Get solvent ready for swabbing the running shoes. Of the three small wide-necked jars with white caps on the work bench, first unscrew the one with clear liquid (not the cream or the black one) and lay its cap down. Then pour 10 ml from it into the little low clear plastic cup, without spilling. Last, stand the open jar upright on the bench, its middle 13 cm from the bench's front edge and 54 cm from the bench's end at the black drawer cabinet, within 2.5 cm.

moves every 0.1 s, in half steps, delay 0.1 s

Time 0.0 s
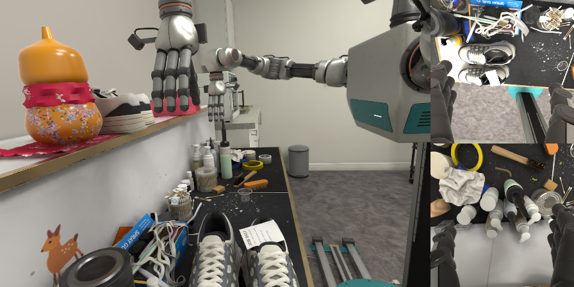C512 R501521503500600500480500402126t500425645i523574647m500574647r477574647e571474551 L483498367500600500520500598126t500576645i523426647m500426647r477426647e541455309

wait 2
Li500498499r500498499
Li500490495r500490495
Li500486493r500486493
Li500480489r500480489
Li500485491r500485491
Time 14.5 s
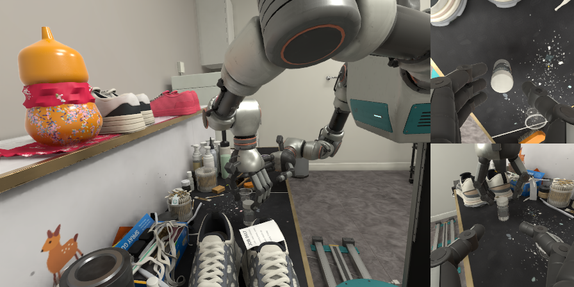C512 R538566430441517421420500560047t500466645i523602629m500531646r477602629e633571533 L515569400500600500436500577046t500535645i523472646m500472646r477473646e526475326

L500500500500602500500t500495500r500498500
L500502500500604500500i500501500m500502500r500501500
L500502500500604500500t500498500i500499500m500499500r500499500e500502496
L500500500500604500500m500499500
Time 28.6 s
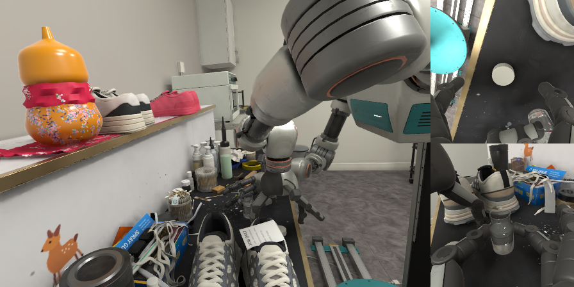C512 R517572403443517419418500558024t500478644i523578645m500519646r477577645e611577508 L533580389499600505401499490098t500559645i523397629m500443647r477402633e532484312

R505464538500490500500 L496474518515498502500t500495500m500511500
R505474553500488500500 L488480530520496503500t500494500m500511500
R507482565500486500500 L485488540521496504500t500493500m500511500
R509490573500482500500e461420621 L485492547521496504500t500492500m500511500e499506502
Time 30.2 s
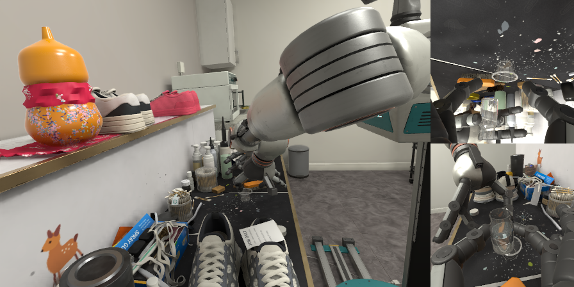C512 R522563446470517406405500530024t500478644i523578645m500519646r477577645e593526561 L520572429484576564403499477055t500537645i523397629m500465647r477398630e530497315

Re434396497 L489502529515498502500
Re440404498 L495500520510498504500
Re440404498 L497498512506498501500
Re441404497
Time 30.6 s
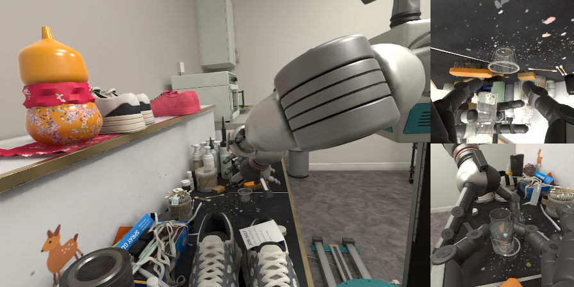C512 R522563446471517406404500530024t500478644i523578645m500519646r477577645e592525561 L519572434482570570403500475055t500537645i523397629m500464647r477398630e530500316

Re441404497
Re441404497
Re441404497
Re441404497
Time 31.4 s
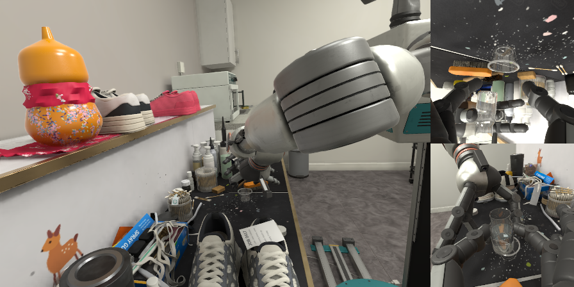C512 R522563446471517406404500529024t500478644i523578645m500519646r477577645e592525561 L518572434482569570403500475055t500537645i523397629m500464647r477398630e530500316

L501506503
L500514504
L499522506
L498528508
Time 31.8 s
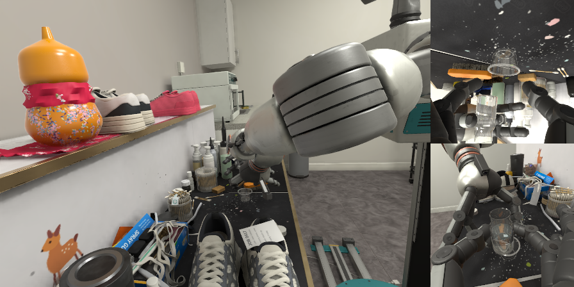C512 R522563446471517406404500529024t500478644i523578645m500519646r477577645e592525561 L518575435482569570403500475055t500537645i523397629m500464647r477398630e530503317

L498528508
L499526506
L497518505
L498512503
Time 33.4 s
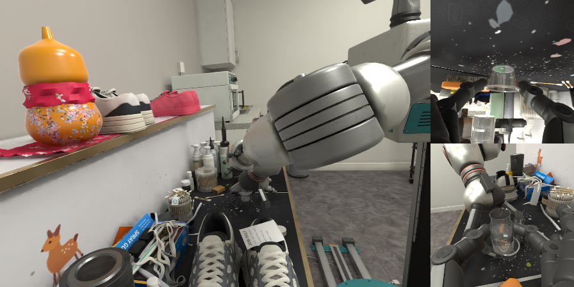C512 R522563446471517406404500529024t500478644i523578645m500519646r477577645e592524561 L518581436482569570403500475039t500530645i523403634m500472646r477406637e529506320

R496500502511498505500 L501486498498500499500i500506505
R493500503516494508500 L501478498497502498500i500504503r500498499
R491502504523492509500 L504476498491504495500i500501500
R488502504529492511500 L506476494485504491500
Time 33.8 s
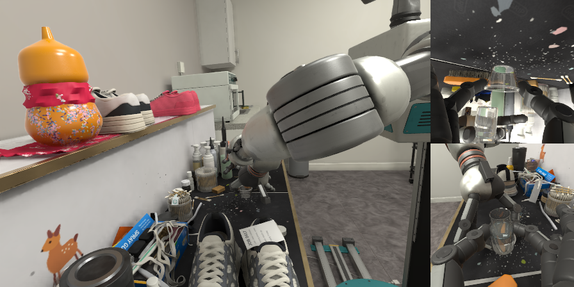C512 R520563447473527408404491525024t500478644i523578645m500519646r477577645e587515561 L518577436485572568403501476039t500529645i523409639m500473646r477406637e528502320

R488500504530492512500 L505478491480506487500
R486500503530490512500 L505482489474508484500r500501501e485454524
R487502499530490512500 L506484490471510482500e485462533
R488502497532492513500 L506484490469510481500e487472529
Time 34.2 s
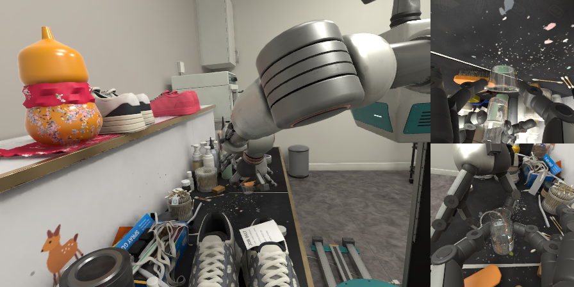C512 R518564447476545414404478515024t500478644i523578645m500519646r477577645e575494557 L520573433497584553402508481039t500529645i523411640m500473646r477406637e525493325

R492502490532494513500 L507484488471508482500e487478532
R497502482532496513500 L508486486471508482500e487480532
R506502475531496514500e459408421 L507486488471510482500e488480539
R511502471531498514500e454366334 L507486488471510482500
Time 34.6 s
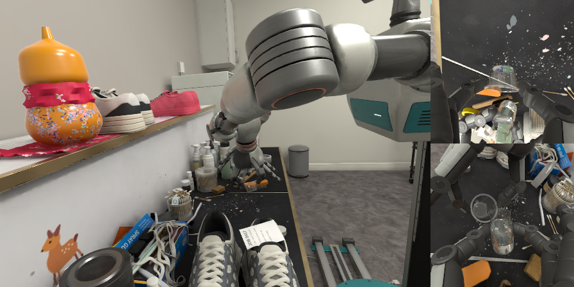C512 R516565445473560425406466506024t500478644i523578645m500519646r477577645e563468538 L522570430512594533403518485039t500529645i523411640m500473646r477407637e522488333

R518498462534498514500e459358295 L507486493473508483500
R517498468530500512500e485404334 L507486488476506485500
R513502475523502509500e496452392 L506490490481506489500
R507502488515500507500e499472429 L503494499486504492500
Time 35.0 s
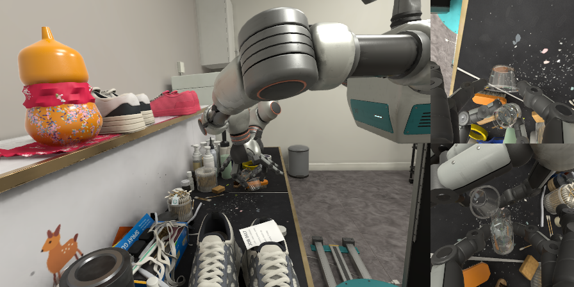C512 R519566439467572439410457497024t500478644i523578645m500519646r477577645e557446504 L524567427524596515404526486039t500529645i523411640m500473646r477407637e521486341

R503502495 L501498503493502496500
hold
hold
R501500498502500501500
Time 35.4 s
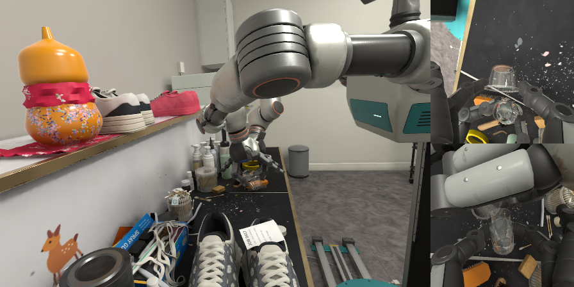C512 R520566438466573441410456496024t500478644i523578645m500519646r477577645e557444500 L524567427526596512405528487039t500529645i523411640m500473646r477407637e520485342

hold
hold
hold
hold
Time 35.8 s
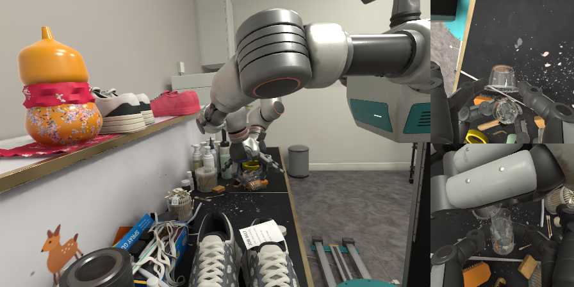C512 R520566438466574442411455496024t500478644i523578645m500519646r477577645e557444499 L524567427526596512405528487039t500529645i523411640m500473646r477407637e520485342

hold
hold
hold
hold
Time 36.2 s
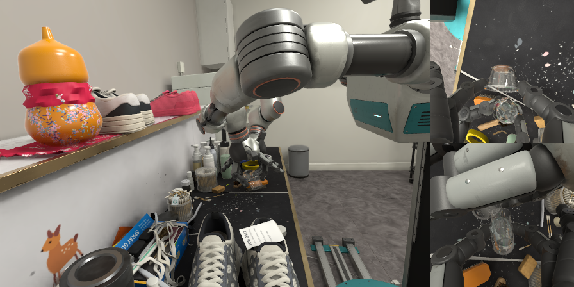C512 R520566438466574442411455496024t500478644i523578645m500519646r477577645e557444499 L524567427526596512405528487039t500529645i523411640m500473646r477407637e520485342

hold
hold
hold
hold
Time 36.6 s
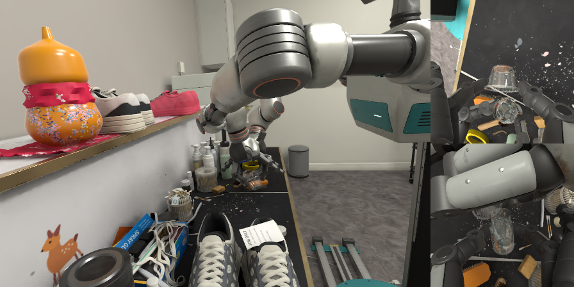C512 R520566438466574442411455496024t500478644i523578645m500519646r477577645e557444499 L524567427526596512405528486039t500529645i523411640m500473646r477407637e520485342

hold
hold
hold
hold
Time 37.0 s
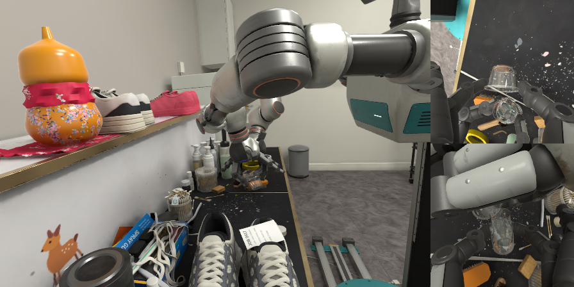C512 R520566438466574442411455496024t500478644i523578645m500519646r477577645e557444499 L524567427526596512405528486039t500529645i523411640m500473646r477407637e520485342

hold
hold
hold
hold
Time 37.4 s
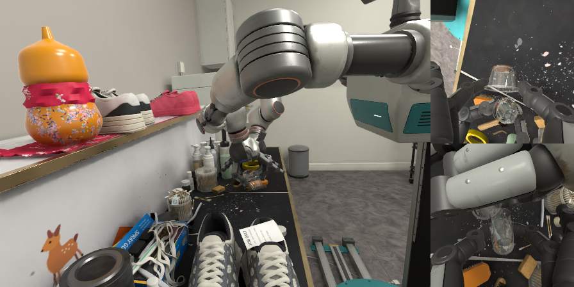C512 R520566438466574442411455496024t500478644i523578645m500519646r477577645e557444499 L524567427526596512405528486039t500529645i523411640m500473646r477407637e520485342

hold
hold
hold
hold
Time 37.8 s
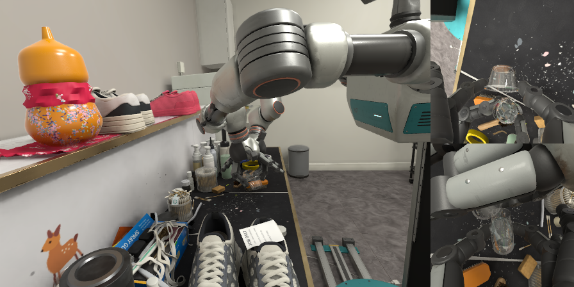C512 R520566438466574442411455496024t500478644i523578645m500519646r477577645e557444499 L524567427526596512405528486039t500529645i523411640m500473646r477407637e520485342

hold
hold
hold
hold
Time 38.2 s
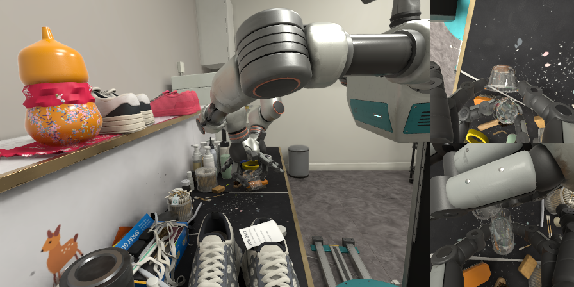C512 R520566438466574442411455496024t500478644i523578645m500519646r477577645e557444499 L524567427526596512405528487039t500529645i523411640m500473646r477407637e520485342

hold
hold
hold
hold
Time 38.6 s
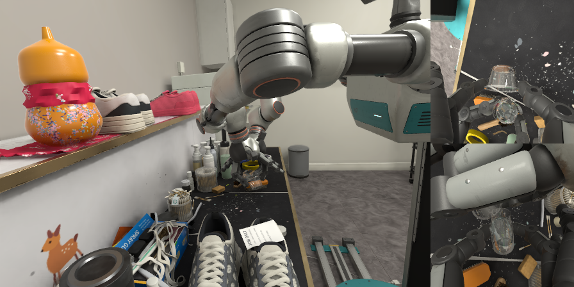C512 R520566438466574442411455496024t500478644i523578645m500519646r477577645e557444499 L524567427526596512405528486039t500529645i523411640m500473646r477407637e520485342

hold
hold
hold
hold
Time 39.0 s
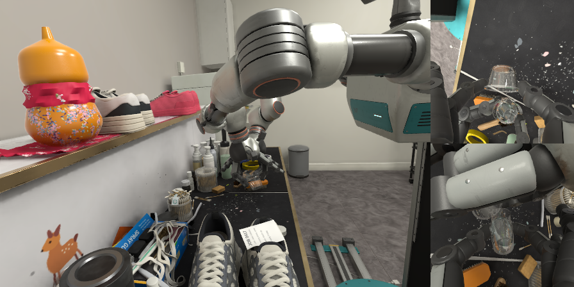C512 R520566438466574442411455496024t500478644i523578645m500519646r477577645e557444499 L524567427526596512405528486039t500529645i523411640m500473646r477407637e520485342

hold
hold
hold
hold
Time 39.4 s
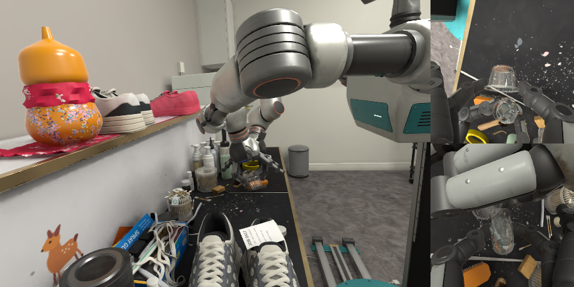C512 R520566438466574442411455496024t500478644i523578645m500519646r477577645e557444499 L524567427526596512405528486039t500529645i523411640m500473646r477407637e520485342

hold
hold
hold
hold
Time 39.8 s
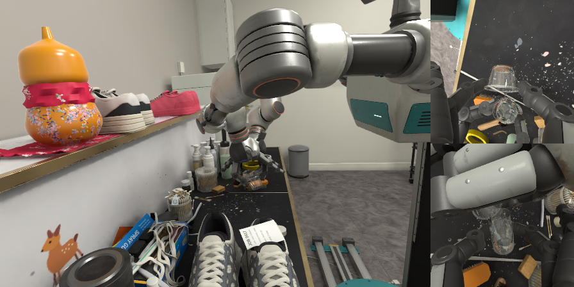C512 R520566438466574442411455496024t500478644i523578645m500519646r477577645e557444499 L524567427526596512405528486039t500529645i523411640m500473646r477407637e520485342

hold
hold
hold
hold
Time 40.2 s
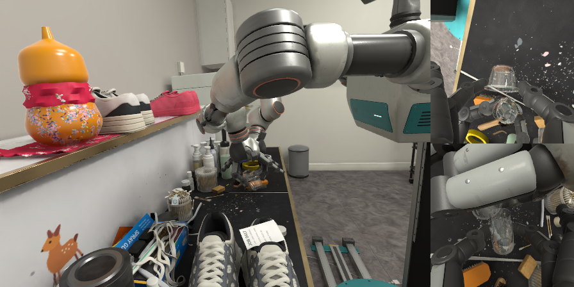C512 R520566438466574442411455496024t500478644i523578645m500519646r477577645e557444499 L524567427526596512405528486039t500529645i523411640m500473646r477407637e520485342

hold
hold
hold
hold
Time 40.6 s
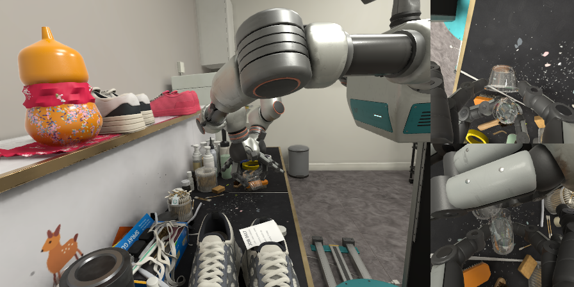C512 R520566438466574442411455496024t500478644i523578645m500519646r477577645e557444499 L524567427526596512405528486039t500529645i523411640m500473646r477407637e520485342

hold
hold
hold
hold
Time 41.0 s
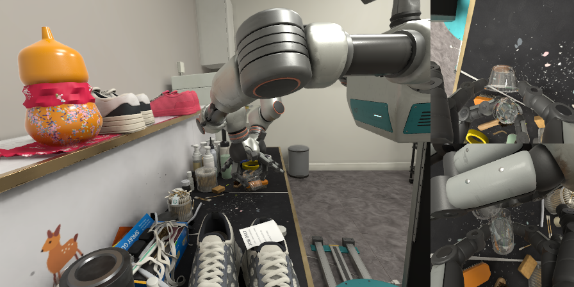C512 R520566438466574442411455496024t500478644i523578645m500519646r477577645e557444499 L524567427526596512405528486039t500529645i523411640m500473646r477407637e520485342

hold
hold
hold
hold
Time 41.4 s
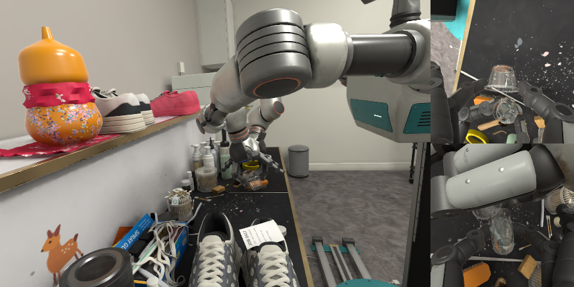C512 R520566438466574442411455496024t500478644i523578645m500519646r477577645e557444499 L524567427526596512405528486039t500529645i523411640m500473646r477407637e520485342

hold
hold
hold
hold
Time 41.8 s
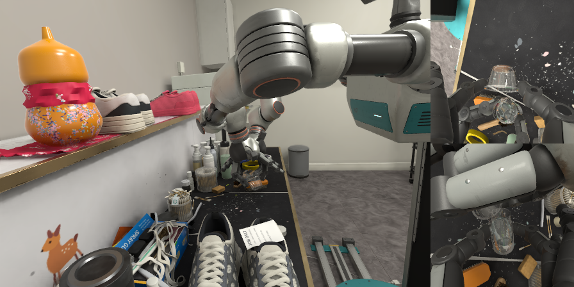C512 R520566438466574442411455496024t500478644i523578645m500519646r477577645e557444499 L524567427526596512405528486039t500529645i523411640m500473646r477407637e520485342

R490494496500492500500 L492494498498492499500
R479490492502484501500 L484490495498484499500
R470486488503478502500 L478486494500478500500
R464484485503472502500 L475484492500474500500
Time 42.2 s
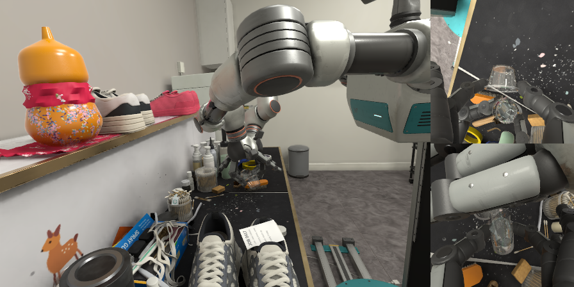C512 R516564437472574439412455486024t500478644i523578645m500519646r477577645e557446503 L521565427525596514407528476039t500529645i523411640m500473646r477407637e521484340

R458482484503468502500 L469482490500468500500
R454480486503466502500 L466480491500466500500
R450478486502466504500 L465478493500466500500
R451478484502464504500 L463476491500464500500
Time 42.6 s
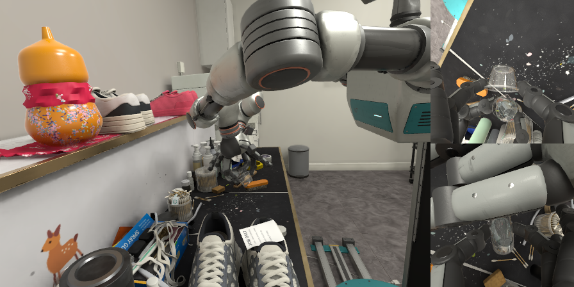C512 R506560433486576436419454463024t500478644i523578645m500519646r477577645e556458518 L513560425521596520416528454039t500529645i523411640m500473646r477407637e522481336

R451478484502464504500e486586531 L465478493500464500500
R454478483502466504500 L465478493500466500500
R461480483501468503500 L467480492500468500500
R465484484501472503500 L472482492500470500500
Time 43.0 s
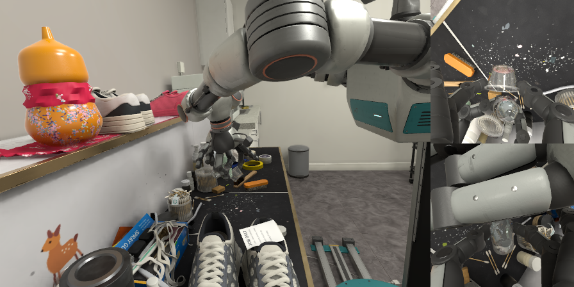C512 R497555429502577436433453442024t500478644i523578645m500519646r477577645e552475521 L506556423515596525431528433039t500529645i523411640m500473646r477407637e523478333

R471486487502478504500 L475486494499476502500
R478488489502482504500 L480488497501482503500
R490494494501490503500 L489494498502490501500
hold
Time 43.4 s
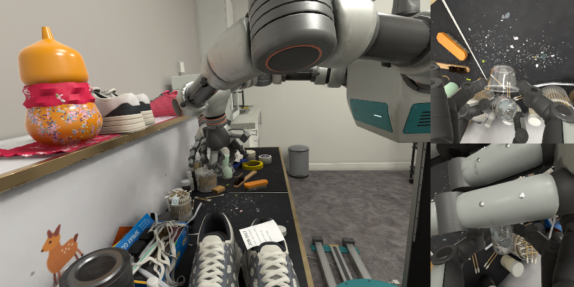C512 R492553427509578438443452433024t500478644i523578645m500519646r477577645e549480516 L501553422511596527441528424039t500529645i523411640m500473646r477407637e524477332

R500500500 L500500500
hold
hold
hold
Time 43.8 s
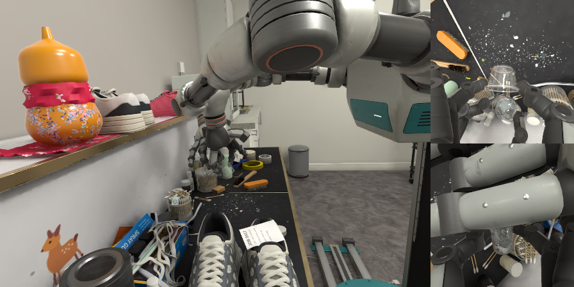C512 R492553427508578437443452433024t500478644i523578645m500519646r477577645e550480516 L501553422511596527441528424039t500529645i523411640m500473646r477407637e524477331

hold
hold
R501500498505500510500 L503502499502500508500e504488493
R503500499510500522500 L505504499505500515500
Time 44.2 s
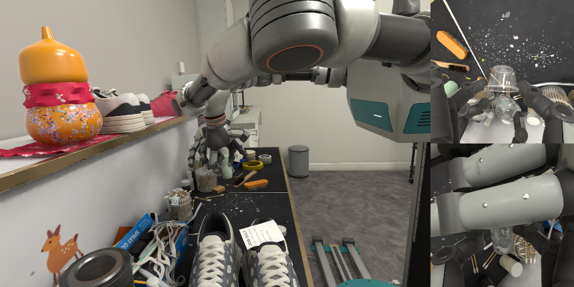C512 R492553427506579439444452432024t500478644i523578645m500519646r477577645e550479516 L501554422508596527440527424039t500529645i523411640m500473646r477407637e524476331

R507498497509500527500 L507502497508500521500
R508498495509500527500e510442495 L507504497510500525500
R507500497509500527500e510434483 L505506499509500527500
R505500499510500525500 L504506498508500526500
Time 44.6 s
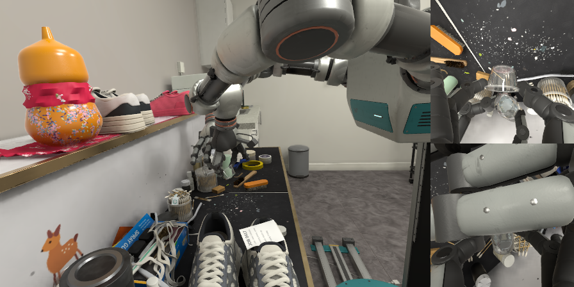C512 R493553427489583445455446429024t500478644i523578645m500519646r477577645e552466515 L502555422491594534436520426039t500529645i523411640m500473646r477407637e526473326

R503498499508500521500 L504504498508500521500
R503498499505500515500 L503502499508500514500
R502500501503500507500 L503502499504500509500
L502502501502500508500
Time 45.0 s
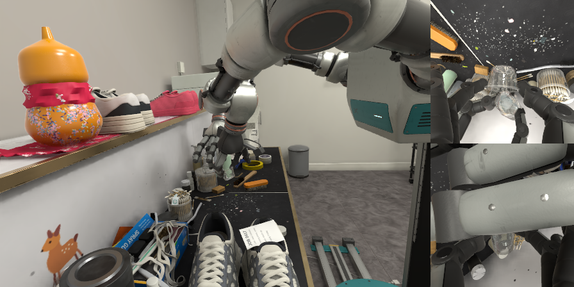C512 R493553427480583448461445426024t500478644i523578645m500519646r477577645e554457509 L503555422480590538434516427039t500529645i523411640m500473646r477407637e528471324

L502504501502500508500
L500502500503500507500
L501500498503500507500
L501502498502500508500e502490501
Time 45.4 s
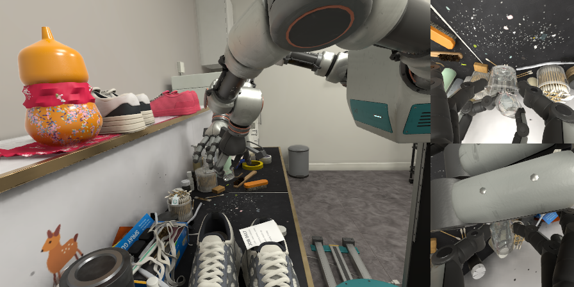C512 R493553427480583448461445426024t500478644i523578645m500519646r477577645e554457509 L503555422475588540433514427039t500529645i523411640m500473646r477407637e528470323

L500504500502500508500
L502502501503500507500
R497500501496500491500 L503502499503500507500
R496502500492500479500 L501502498502500508500
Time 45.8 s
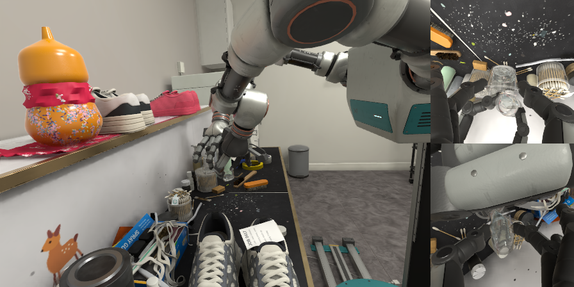C512 R493553427482583448460445427024t500478644i523578645m500519646r477577645e553460511 L503556422469585542432512427039t500529645i523411640m500473646r477407637e528469323

R493502503488500469500 L500502500503500507500
R495502504488500467500 L499502502501500505500
R496502502488500467500 L500502500501500503500
R498500499487500468500e490552494
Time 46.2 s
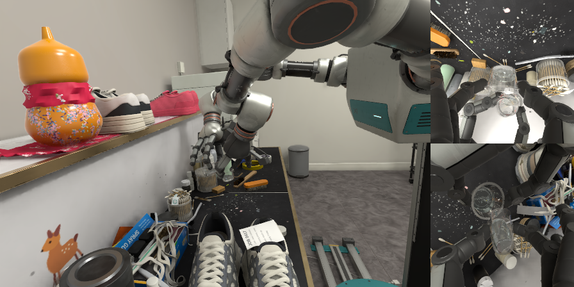C512 R492553427502580440447450432024t500478644i523578645m500519646r477577645e550477517 L503556422466584543432510428039t500529645i523411640m500473646r477407637e528470323

R500500500490506478500 L504506500502504501500
R503502502495512490500 L510514504502510504500
R506504501495522492500 L516526505505520508500
R508504502494532491500 L521536508508526510500e499524495
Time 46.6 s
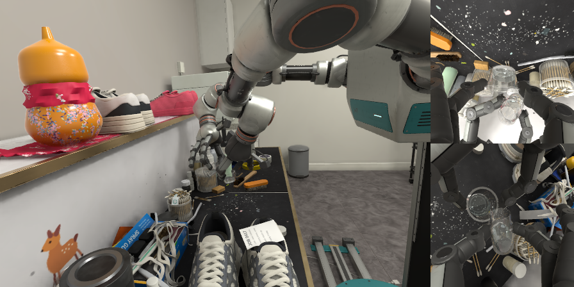C512 R493553427505576435435453440024t500478644i523578645m500519646r477577645e550479518 L505560423467582548426509434039t500529645i523411640m500473646r477407637e528472322

R508506502492536490500 L523542512510530511500
R508506502492536490500 L522544514509532512500
R507506504492536490500 L516546517509532512500
R510504504492536490500 L509546520509532512500e490524517
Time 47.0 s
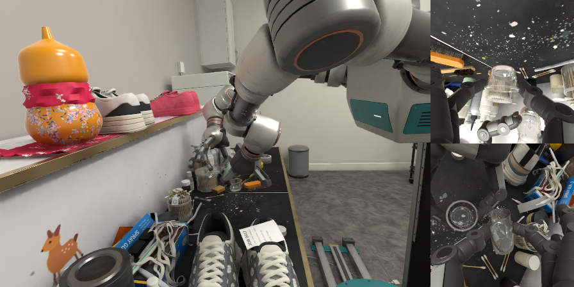C512 R494555428492572431418456464024t500478644i523578645m500519646r477577645e553474522 L509569426473575560412506454039t500529645i523411640m500473646r477407637e527479322

R512506503492534490500 L505546522507530511500
R514508504488532488500 L503542523508528510500
R520508505482528487500 L501536517506522506500
R526508507477526488500 L501530510502512504500
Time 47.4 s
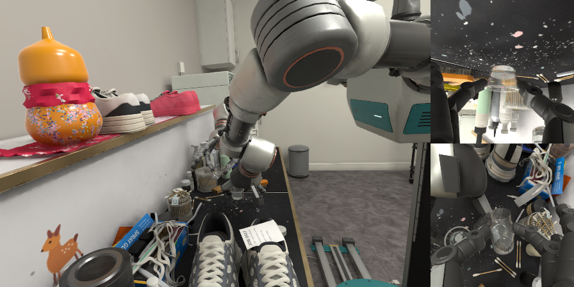C512 R498556428481566428408462489024t500478644i523578645m500519646r477577645e555467523 L510578431482570569404501473039t500529645i523411640m500473646r477407637e524482329

R528508508477526488500 L500520504
R526508507477526488500 L500512500
R526508507475524487500 L500504500
R524506507472524488500
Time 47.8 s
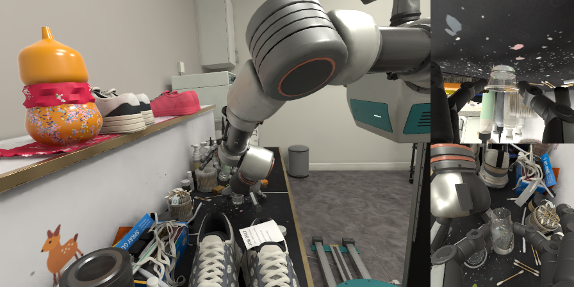C512 R503558430471554421405471514024t500478644i523578645m500519646r477577645e557470529 L510581431482570569403500475039t500529645i523411640m500473646r477407637e524485329

R518504509471522489500
R513500510469518490500
R508498510467516492500
R507498511466516494500
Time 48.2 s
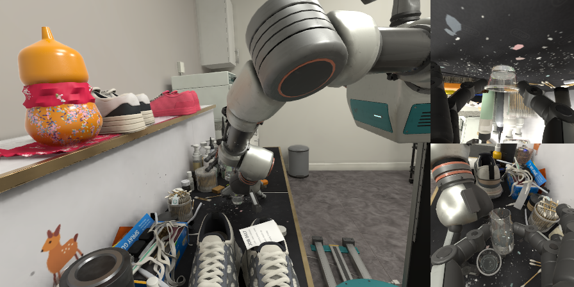C512 R506557432462538416407484534024t500478644i523578645m500519646r477577645e562484541 L510581431482570569403500475039t500529645i523411640m500473646r477407637e524485329

R505496510466516494500
R505496510467514492500
R505498508474512493500
R504500505482508498500
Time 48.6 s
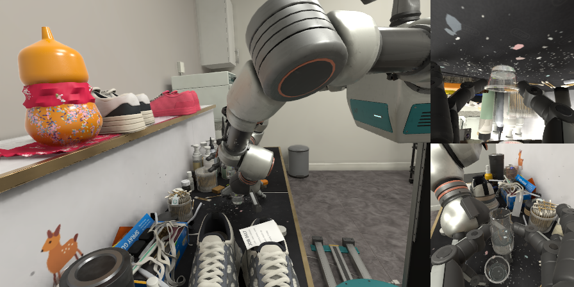C512 R507556434454521413411498546024t500478644i523578645m500519646r477577645e570504550 L510581432482570569403500475039t500529645i523411640m500473646r477407637e524485329

R502500501491504499500
hold
hold
hold
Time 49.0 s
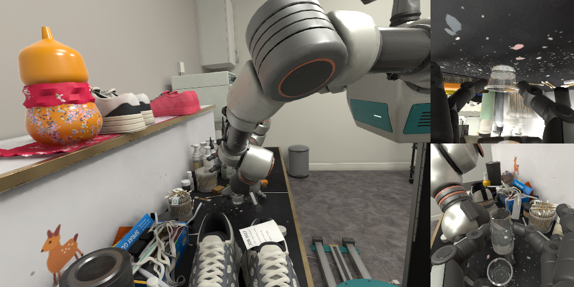C512 R507556434453518414412500548024t500478644i523578645m500519646r477577645e572508551 L510581431482570569403500475039t500529645i523411640m500473646r477407637e524485329

hold
hold
hold
hold
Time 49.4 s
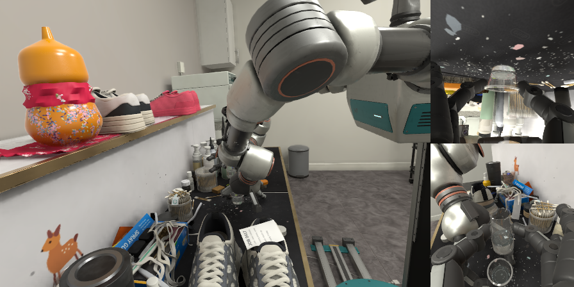C512 R507556434453518414412500548024t500478644i523578645m500519646r477577645e572508551 L510581431482570569403500475039t500529645i523411640m500473646r477407637e524485329

hold
Lt500497500i500496497m500506499
Lt500499500i500499499m500502500
Lt500501500i500499500m500499500
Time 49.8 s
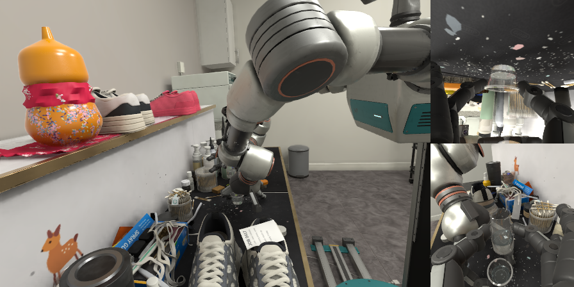C512 R507556434453518414412500548024t500478644i523578645m500519646r477577645e572508551 L510581431482570569403500475039t500530645i523412641m500472647r477407637e524485329

Lt500501500m500499500
Lt500502500m500498500
Lt500503500m500498500
Lt500506500i500498498m500494500r500498499
